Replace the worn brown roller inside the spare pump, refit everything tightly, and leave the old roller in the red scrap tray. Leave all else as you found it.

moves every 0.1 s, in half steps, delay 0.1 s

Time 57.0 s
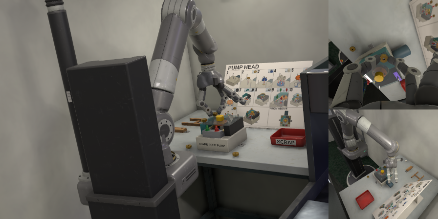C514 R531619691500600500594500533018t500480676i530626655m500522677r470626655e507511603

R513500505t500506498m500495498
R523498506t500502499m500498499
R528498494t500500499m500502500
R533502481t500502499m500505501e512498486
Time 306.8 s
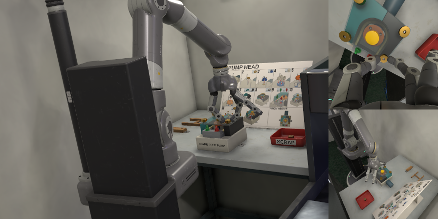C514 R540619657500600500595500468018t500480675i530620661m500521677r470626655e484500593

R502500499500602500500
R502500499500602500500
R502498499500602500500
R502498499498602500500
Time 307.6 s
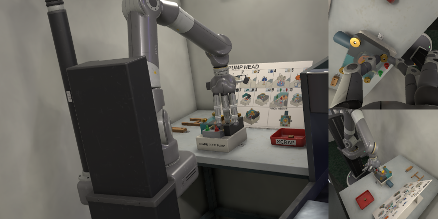C514 R540619657499600500467500405018t500480675i530620661m500521677r470626655e478501598

R499500498498584500500
R499502498498542500500
hold
hold
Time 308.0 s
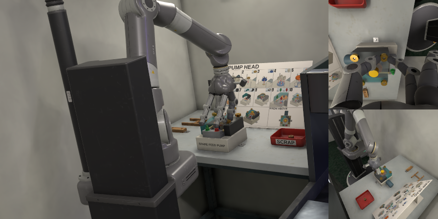C514 R540618657500600500433500425017t500481675i530620661m500521677r470626655e476501600

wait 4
Rt500505498i500502498m500495498
Rt500501500i500501500m500499500
Rt500499500m500501500
Rt500497500i500501499m500503500
Rt500496500m500504500
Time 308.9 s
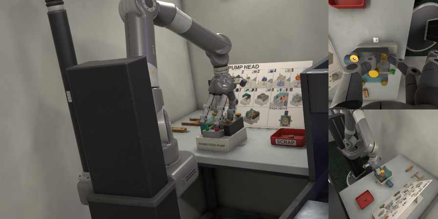C514 R540618657500600500434500425020t500479675i530620661m500522677r470626655e476501600

R499502498t500490500m500508501
Rt500479500i500503498m500516501r500499501
Rt500473500i500503497m500521501
Rt500481500i500503497m500516501
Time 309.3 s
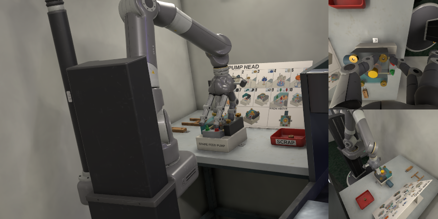C514 R540619657500600500434500425043t500467676i530622659m500533678r470626656e476501600

Ri500502498r500499501
Ri500505496
Ri500503497
Ri500504496
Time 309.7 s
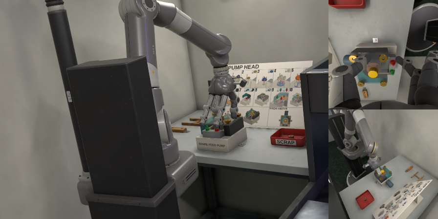C514 R540619657500600500434500425069t500453676i530622659m500545678r470625657e476501600

Ri500502498
R500490500500498500500
R500466500500490500500
R500440498500470500500
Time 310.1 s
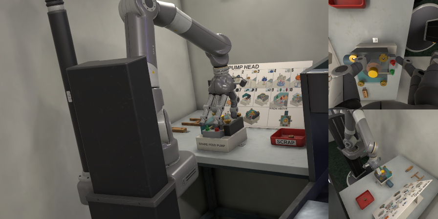C514 R540617657500600500435500424070t500452676i530625657m500545678r470625657e476501598

R497418495500436500500
R494406492500412500500
R491402486500404500500
R486406480500406502500
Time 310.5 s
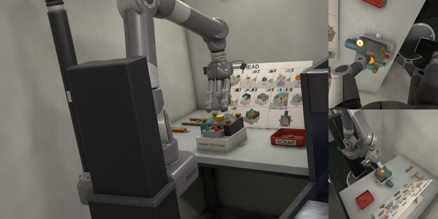C514 R539598655501600500483500402070t500452676i530625657m500545678r470625657e477496584

R476416470500410502500
R470432460498414501500
R468454455498426500500
R467474457500438502500
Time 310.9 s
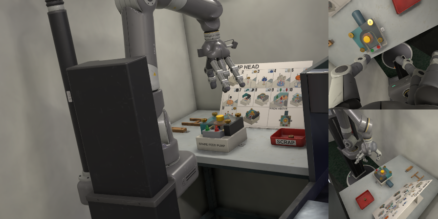C514 R534581648501600500549500413070t500452676i530625657m500546678r470625657e477494567

R470488460500452502500
R478496470498466501500
R489500487498482501500
hold
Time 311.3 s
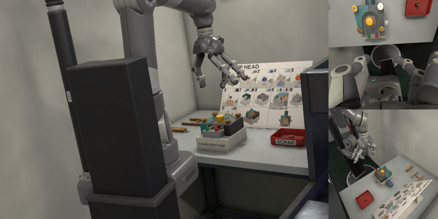C514 R529579640500600500575500434070t500452676i530625657m500545678r470625657e478494557

hold
hold
hold
hold
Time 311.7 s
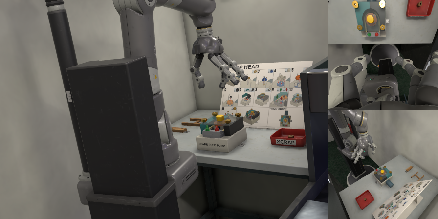C514 R528579640500600500575500434070t500452676i530625657m500545678r470625657e478494558

hold
hold
hold
hold
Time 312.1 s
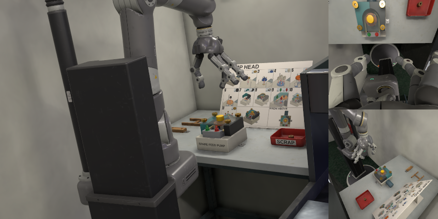C514 R528579640500600500575500434070t500452676i530625657m500545678r470625657e478494558

hold
hold
hold
hold
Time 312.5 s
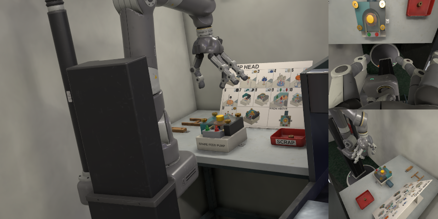C514 R528579640500600500575500434070t500452676i530625657m500545678r470625657e478494558

done
